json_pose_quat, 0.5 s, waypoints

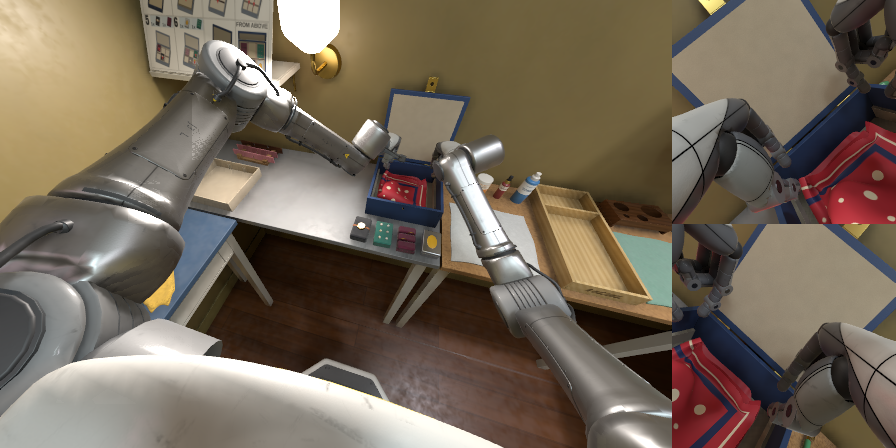R 819 -126 122, 27 6 -96, 93 24 27, 7, tips 16 34 134, 17 67 135, 7 47 80, -11 43 71. L 819 25 122, 26 -7 -96, -93 23 -27, 6, tips 16 -34 134, 17 -67 135, 7 -47 80, -11 -44 71. Base. Camera 131 21 603, 60 17 -78, 28 -96 0
{"right": {"position": [0.819, -0.126, 0.122], "rotation": [0.086, 0.608, 0.782, 0.107], "gripper": 0.007, "thumb": [0.016, 0.034, 0.134], "index": [0.017, 0.067, 0.135], "middle": [0.007, 0.047, 0.080], "ring": [-0.011, 0.043, 0.071]}, "left": {"position": [0.819, 0.025, 0.122], "rotation": [0.082, -0.609, 0.781, -0.110], "gripper": 0.006, "thumb": [0.016, -0.034, 0.134], "index": [0.017, -0.067, 0.135], "middle": [0.007, -0.047, 0.080], "ring": [-0.011, -0.044, 0.071]}, "base": [0.000, 0.000, 0.000]}

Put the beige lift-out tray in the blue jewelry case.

{"right": {"position": [0.639, -0.132, 0.152], "rotation": [0.031, 0.624, 0.780, 0.040], "gripper": 0.006, "thumb": [0.015, 0.034, 0.134], "index": [0.016, 0.067, 0.135], "middle": [0.006, 0.047, 0.080], "ring": [-0.011, 0.044, 0.071]}, "left": {"position": [0.638, 0.059, 0.152], "rotation": [0.030, -0.626, 0.778, -0.041]}}
